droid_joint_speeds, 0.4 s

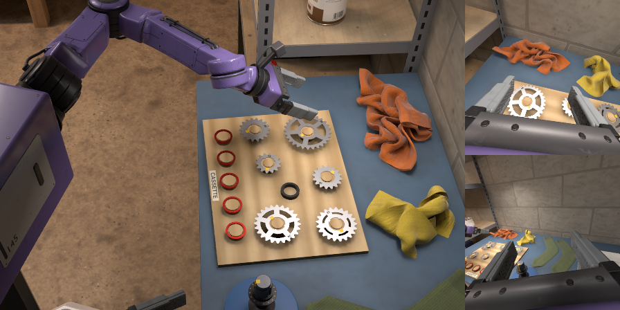R joints 132 88 56 136 -108 -11 -156, 505 -168 356, 73 68 -7, 69 -72 9, 94. L joints 136 99 41 121 13 70 47, 538 506 183, 74 39 -54, 46 -89 -2, 94. Torso joints 767. Base. Camera 673 -536 1210, -18 62 -76, 96 28 0

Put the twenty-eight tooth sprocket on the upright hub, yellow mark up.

[0.00, 0.00, 0.00, 0.00, 0.01, 0.00, -0.01, 0.00, -0.25, -0.57, -0.28, -0.49, 0.28, -0.09, 0.75, 0.00, 0.000, 0.000, 0.000, 0.000]
